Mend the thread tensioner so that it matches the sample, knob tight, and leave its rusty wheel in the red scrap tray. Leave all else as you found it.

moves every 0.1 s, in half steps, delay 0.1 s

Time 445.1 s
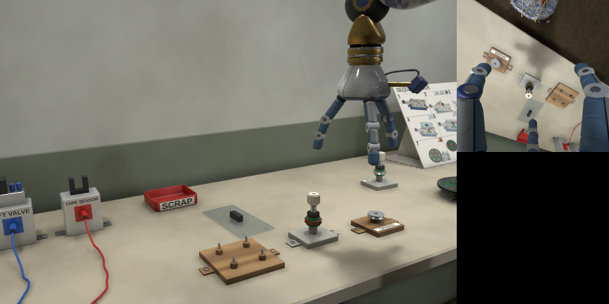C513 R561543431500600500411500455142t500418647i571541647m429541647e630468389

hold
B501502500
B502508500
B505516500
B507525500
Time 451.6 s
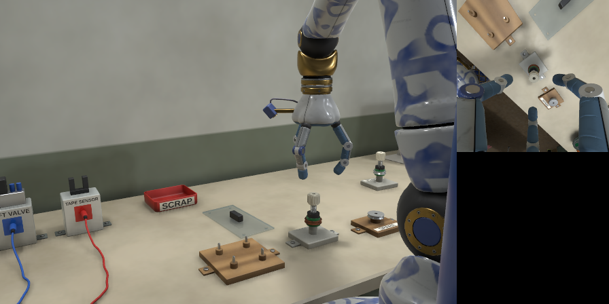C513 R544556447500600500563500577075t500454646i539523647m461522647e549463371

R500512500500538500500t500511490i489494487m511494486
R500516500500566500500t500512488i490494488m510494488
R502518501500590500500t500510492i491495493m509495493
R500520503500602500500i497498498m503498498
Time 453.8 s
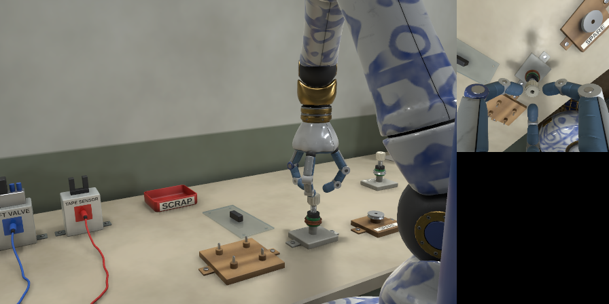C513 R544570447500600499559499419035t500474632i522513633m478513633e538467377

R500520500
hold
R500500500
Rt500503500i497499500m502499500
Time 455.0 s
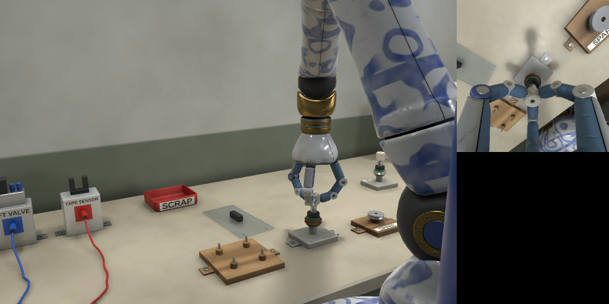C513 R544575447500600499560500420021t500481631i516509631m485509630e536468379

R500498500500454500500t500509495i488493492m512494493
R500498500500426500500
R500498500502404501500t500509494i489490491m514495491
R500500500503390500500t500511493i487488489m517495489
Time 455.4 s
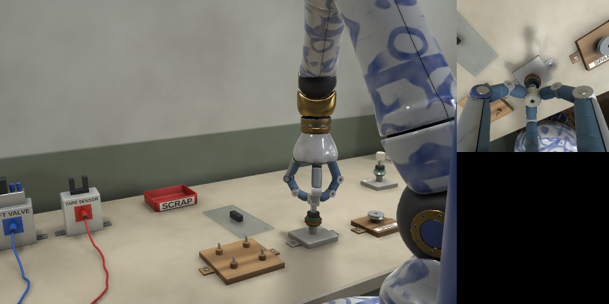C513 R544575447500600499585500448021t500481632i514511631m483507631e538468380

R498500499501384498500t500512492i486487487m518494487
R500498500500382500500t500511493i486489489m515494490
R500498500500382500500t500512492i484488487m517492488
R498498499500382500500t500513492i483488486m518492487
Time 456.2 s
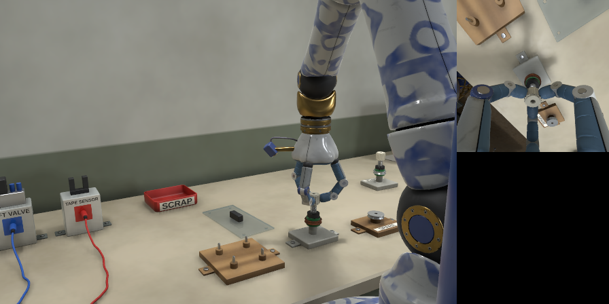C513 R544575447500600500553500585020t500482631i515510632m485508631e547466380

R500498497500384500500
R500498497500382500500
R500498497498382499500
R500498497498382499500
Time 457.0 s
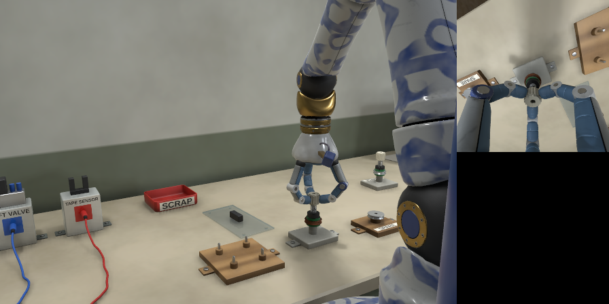C513 R544575447500600500406500534020t500482631i515510632m485508631e553465381

R502500497500384500500i484486485m519493486
R501500498500382500500
R501500498501382498500
R501500498501384498500
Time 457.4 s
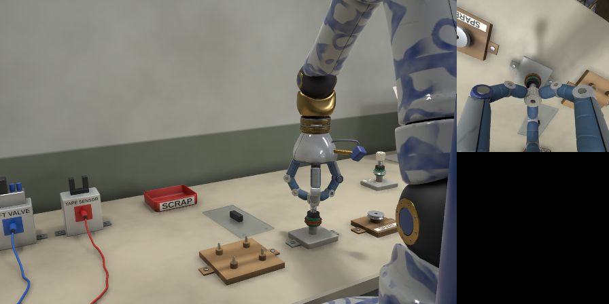C513 R544575447500600500407500463020t500482631i515510632m485508631e556465381

R501500498498384499500
R501500498498390499500
R503500500500430500500
R503500500502472501500
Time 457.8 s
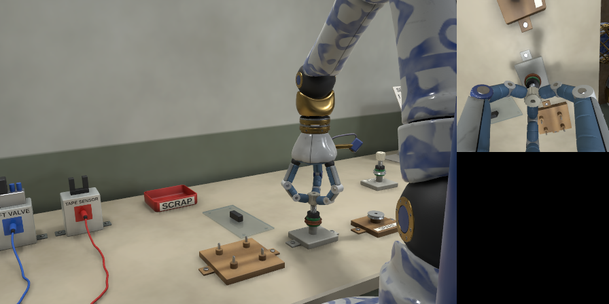C513 R543575447500600500471500404020t500482632i515510632m485508631e559466382

hold
hold
R503500500500504500500t500510493i487490490m515494490
R503500500500506500500t500503498i495496497m506498497
R503500500500510500500t500499500i500500501m500500501
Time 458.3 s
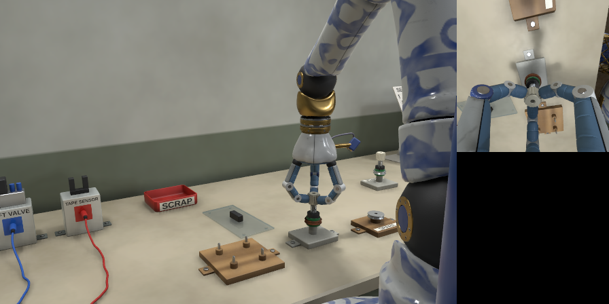C513 R543575447500600500476500403020t500482632i515510632m485508631e559466382

R503500500500518500500t500499500i501501500m499501500
R501500498500534500500t500498500i502501500m499501500
R500500500500554500500t500498499i502501499m498501499
R500500500500580500500t500498500i502501500
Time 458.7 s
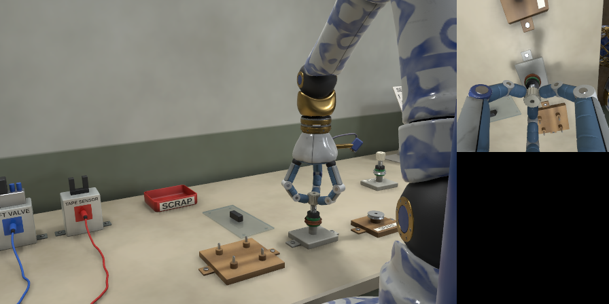C513 R544575447500600500468500405023t500480632i516510632m483510632e559465381

R502500501500602500500
R500500500499614502500
R500498500499616502500
R500498500500616500500
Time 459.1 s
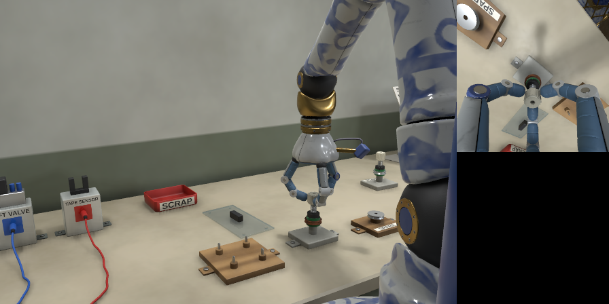C513 R544575447500600500419500441027t500478632i518511632m481511631e556465381

R500500500500618500500
R500500500500616500500
R500500500500616500500
R500500500500616500500
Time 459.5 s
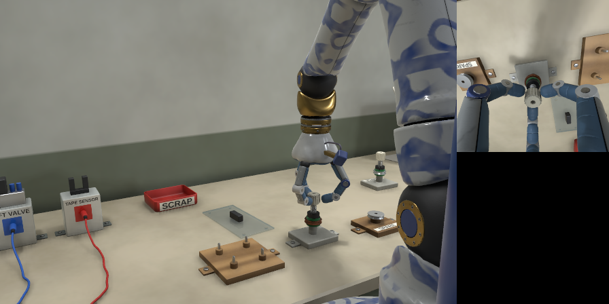C513 R544575447500600500405500530027t500478632i518511632m481510631e554465381

R500500500499616502500
R500500500499616502500i501500500m500500501
R500500500500616500500
R500500500500618500500m499501501
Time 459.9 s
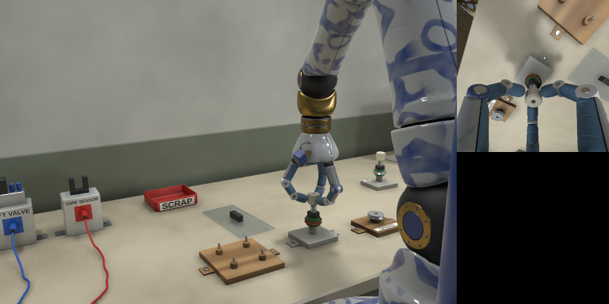C513 R544575447500600499458500591028t500478632i518511632m481510631e551466381

R500500500500618500500
R500500500500616500500i501500501m499501501
R500498500500616500500
R500498500500616500500
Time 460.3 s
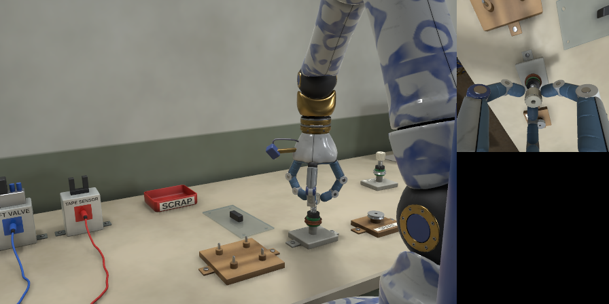C513 R544575447500600499540501592029t500477632i519511632m481511632e548466380

R500500500500616500500
R500500500500616500500e476504496
R501500498500616500500
R500500500500616500500t500499501
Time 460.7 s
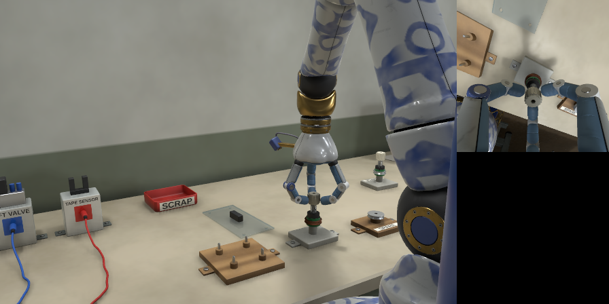C513 R544575447500600499595500532030t500478632i520511633m480511633e544466380

R500500500500616500500
R500500500500616500500
R501500498500612500500t500503500i497499500m502499500
R500500500500584500500t500505500i495497500m504498500
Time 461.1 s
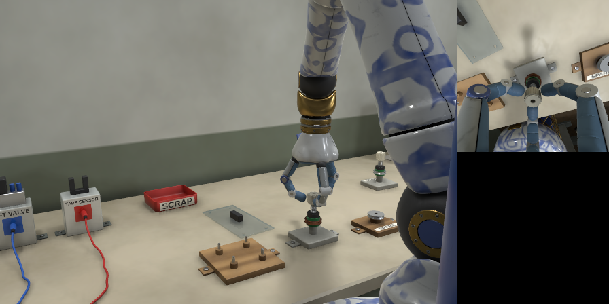C513 R544575447500600500592500461030t500477633i520511633m480511633e540467379

R500500500500550500500t500505500m504498500
R500498500500516500500t500499500i499499500m502499500
R500500500500488500500t500501498i496498497m502499498
R500500500500454500500t500504497i493496495m505497496
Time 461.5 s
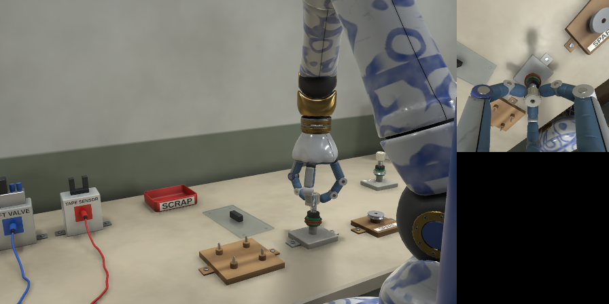C513 R544575447500600500560500420023t500480633i517510633m483510633e537468379

R500500500501426498500t500507496i491495494m508496495
R500498500501404498500m507496496
R500498500500390500500t500506497i492494495m508496496
R500498500500384500500
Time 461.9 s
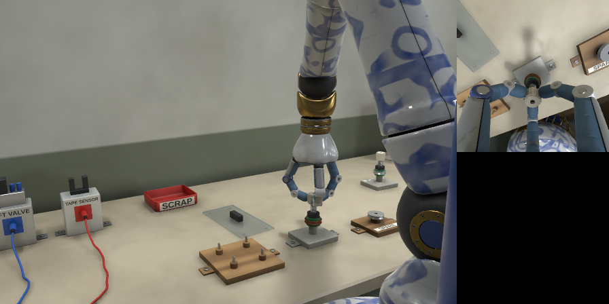C513 R544575447500600500590500456021t500481632i515510632m485508631e540467379

R500498500500382500500
R498498499500384500500
R498498499500384500500
R498498499500382500500
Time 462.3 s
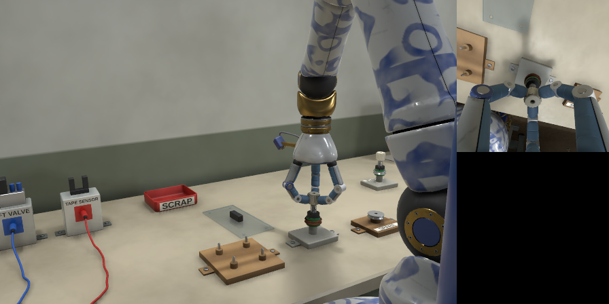C513 R544575447500600500593500537020t500481632i515510632m485509632e544466380

R501498498500382500500
R501498498500382500500
R500498497500382500500
R500498497500384500500
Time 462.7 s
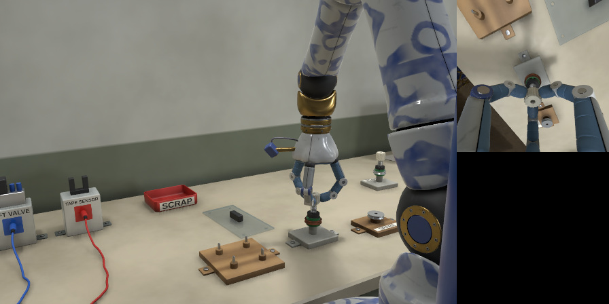C513 R544575447500600500534500594020t500481632i515510632m485509632e548466380

R500498497500384500500
R500498497500384500500
R501498498501384498500
R501498498501384498500
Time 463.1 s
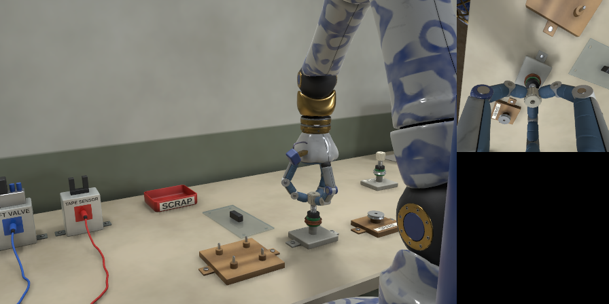C513 R544575447500600500453500588020t500482632i515510632m485509632e551466380

R501498498500382500500
R501498498498382499500
R501498498500384500500
R501498498500384500500i492493494
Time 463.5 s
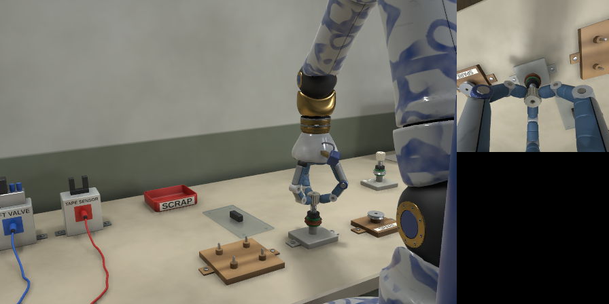C513 R544575447500600500406500534020t500482632i515510632m485509632e554466381

R501498498500382500500
R501498498501382498500
R501498498501384498500
R501498498500384500500
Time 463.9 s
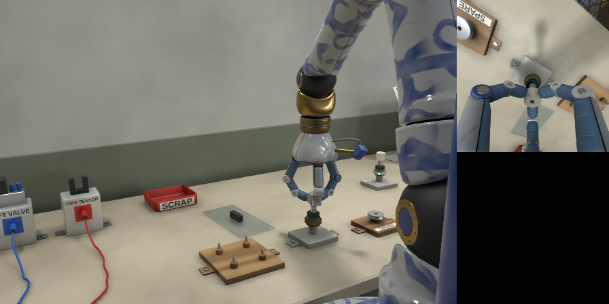C513 R543575447500600500417500444020t500481632i515510632m484509632e557466381

R503498500500390500500
R503498500500428500500
hold
R500498500500496500500
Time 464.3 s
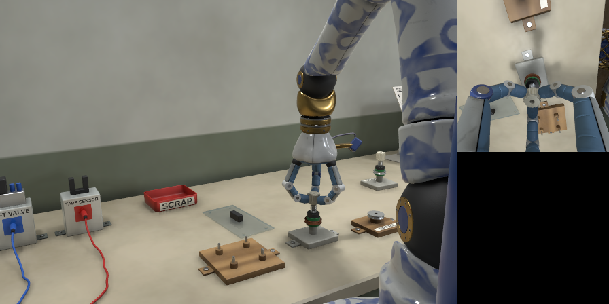C513 R544575447500600500471500404020t500481632i515509632m484508632e559466381

hold
Rt500504498i495494496m506498497
R502498501500502500500t500501499i498498499m502499499
R502498501500506500500t500499500i500501500m499500500
R502500501500510500500t500499500i501501500m499500500
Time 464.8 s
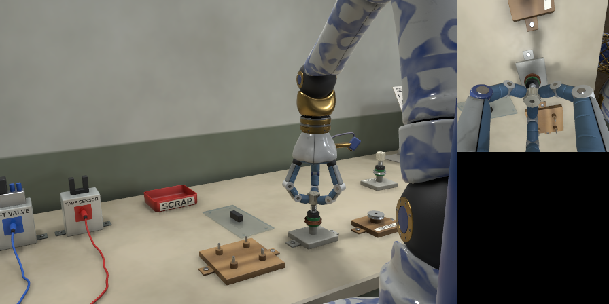C513 R544575447500600500475500403022t500480632i515510633m484509632e559466382

R500500500500516500500t500498500i502501500m499501500
R500500500500532500500t500497499i502501499m498501499
R500500500500552500500i502501499
R500500500500580500500t500499500m498501500
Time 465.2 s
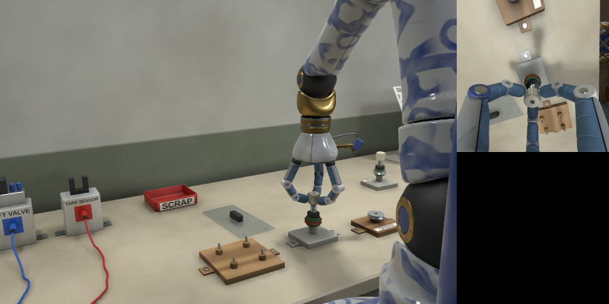C513 R544575447500600500459500409027t500478632i517511633m482510632e559466381

R500500500500602500500
R500498500500612500500i502500501
R500498500499616502500
R500500500499616502500
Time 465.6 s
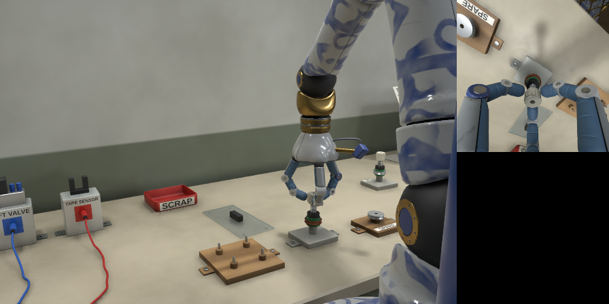C513 R544575447500600500413500450029t500477632i518512632m480511632e556466381

R500500500500616500500i501500500
R500500500500616500500m500501500
R500500500500616500500
R500500500500616500500
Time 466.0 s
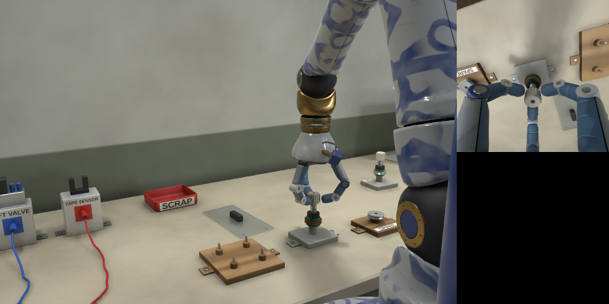C513 R544575447500600500405500530030t500477632i520511633m480511632e554465381

R500500500500618500500
R501500498500618500500
R501500498500616500500
R500498500500616500500
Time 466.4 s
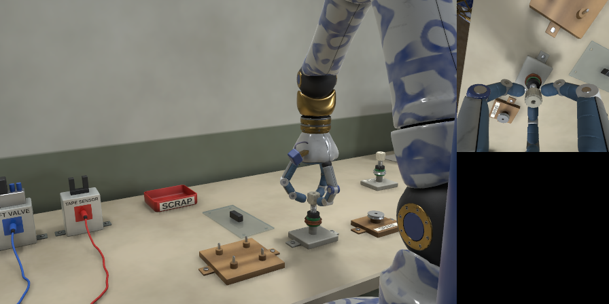C513 R544575447500600500459500591030t500477632i520511633m480512632e551466380

R500498500500616500500
R500500500502616501500
R500500500502616501500
R500500500500616500500
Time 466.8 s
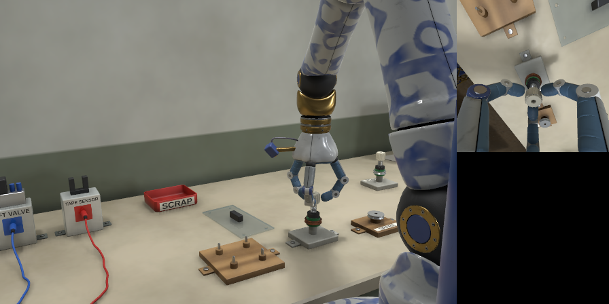C513 R544575447500600500540500592030t500477632i520511633m480512632e548466380

R500500500499616502500e476502500
R500500500500618500500
R500498500500616500500
R500500500500616500500
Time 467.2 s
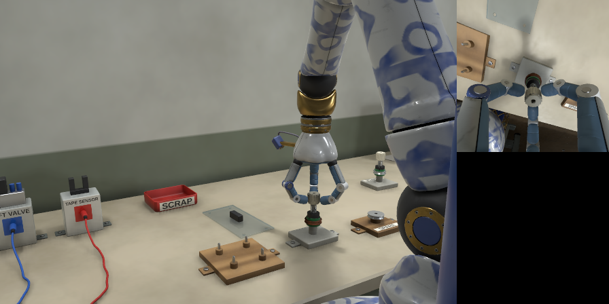C513 R544575447500600500598500522030t500477632i520511633m480512632e544466380

R500500500500616500500
R500500500500616500500
R500500500500612500500t500503500i497499500m502499500
R500500500500584500500t500505500i495498500m504497500
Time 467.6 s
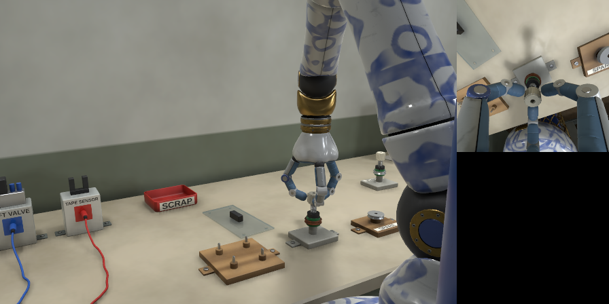C513 R544575447500600500582500443030t500477632i520511633m480512632e540467379

R500500500500550500500i495497500
R500498500500516500500t500499500m504497500
R501500498500488500500t500501498i497498497m502499498
R500500500500454500500t500504497i494497495m505497496
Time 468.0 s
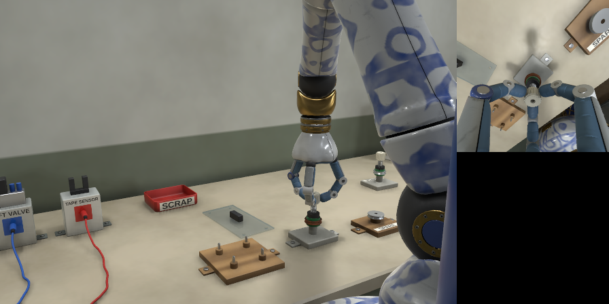C513 R544575447500600500561500421023t500479633i517510634m484509633e537468379

R500500500500426500500t500507496i491495493m507496494
R500498500500404500500t500506497i493495495m506497496
R500498500500390500500
R500498500500384500500
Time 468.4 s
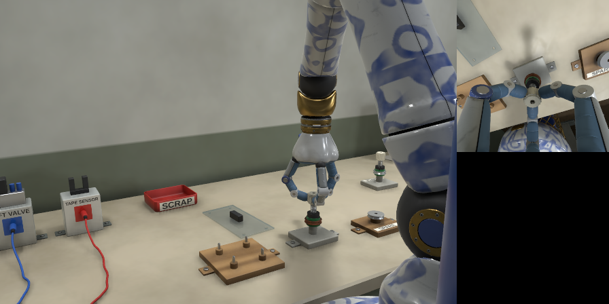C513 R544575447500600499594500466021t500481631i515510632m484508631e540467379

R500498500500384500500
R500496500500384500500
R498496499500382500500
R500498497502382501500
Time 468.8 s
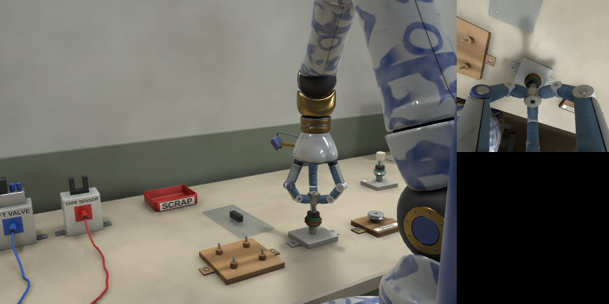C513 R544575447500600499588500547021t500481631i515510632m484509631e544466380

R501498498500384500500
R501498498500384500500
R500498500500382500500
R500498497500382500500
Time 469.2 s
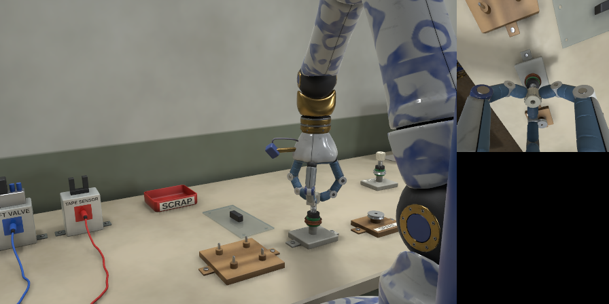C513 R544575447500600500534500594021t500482631i515510632m484509631e548466380

R501498498500384500500
R501498498500384500500
R501498498500384500500t500504498i494493495
R501498498500382500500
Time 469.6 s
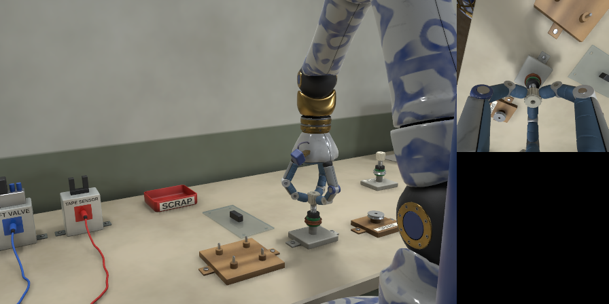C513 R544575447500600500444500583021t500482631i515510632m484509631e551465381

R501498498500382500500
R501498498501384498500
R501498498501384498500
R501498498500384500500
